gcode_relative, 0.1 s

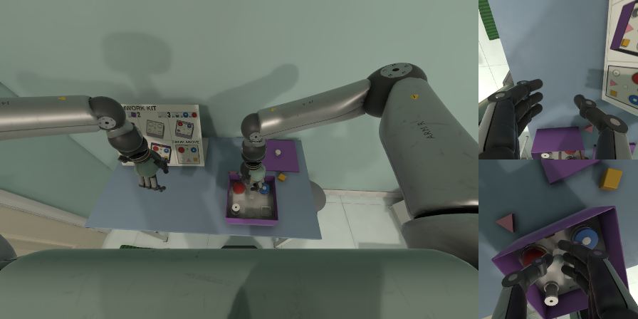R 427 -50 878, -2 -3 -100, -37 -93 4, 14, tips 0 -17 145, 23 8 146, 0 15 147, -23 11 145. L 417 301 937, 0 -1 -100, 98 -21 0, 49, tips 0 34 145, 23 -33 146, 0 -33 147, -23 -33 147. Base. Head 0 56. Camera 127 2 1501, 56 0 -83, 0 -100 0

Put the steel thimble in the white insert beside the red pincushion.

T1 G91 G1 X0.2 Y0.1 Z-0.4 A0.0 B0.0 C0.0 S0.0
T2 G91 G1 X0.0 Y0.0 Z0.0 A0.0 B0.0 C0.0 S49.9
